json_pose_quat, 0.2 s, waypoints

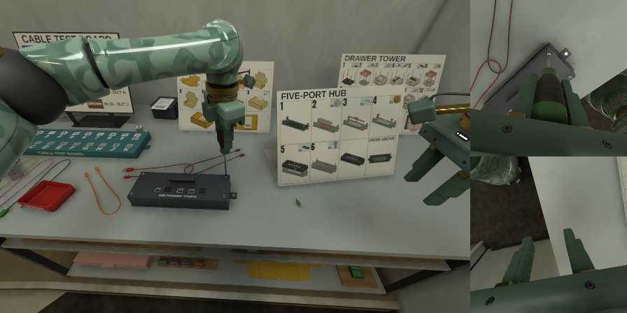R 376 -314 230, 0 -1 -100, 100 -1 0, 39. L 539 49 191, 1 1 -100, -83 -56 -1, 29. Base. Camera 170 4 476, 74 4 -68, 5 -100 0
{"right": {"position": [0.376, -0.314, 0.230], "rotation": [0.002, 0.710, 0.704, -0.002], "gripper": 0.039}, "left": {"position": [0.539, 0.049, 0.191], "rotation": [0.006, -0.884, 0.468, 0.000], "gripper": 0.029}, "base": [0.000, 0.000, 0.000]}

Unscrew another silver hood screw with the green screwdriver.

{"right": {"position": [0.377, -0.314, 0.230], "rotation": [0.001, 0.710, 0.704, -0.002]}, "left": {"position": [0.539, 0.048, 0.187], "rotation": [0.008, -0.971, 0.241, -0.002], "gripper": 0.019}}
